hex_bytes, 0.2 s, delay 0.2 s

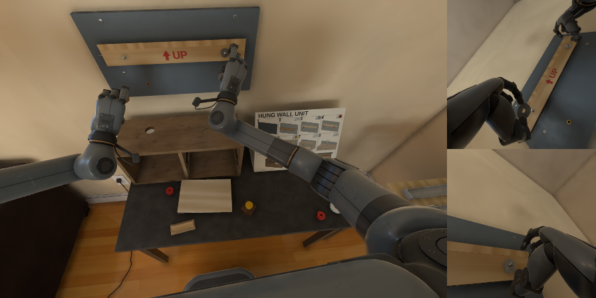R 15 297 618, -10 0 100, 50 -87 5, 26, tips 18 17 108, 27 75 109, 6 44 74, -13 40 67. L -311 344 474, -20 15 97, -39 90 -22, 13, tips 17 -25 108, 26 -66 110, 6 -44 68, -13 -41 61. Base. Head -9 52. Camera 811, 0 78 62, 100 0 0

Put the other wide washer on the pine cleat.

800800800800800800BC180080080080080080080080080080080080078272E9BE89880684EFFF800800800800800800800800800800800800800800800800800
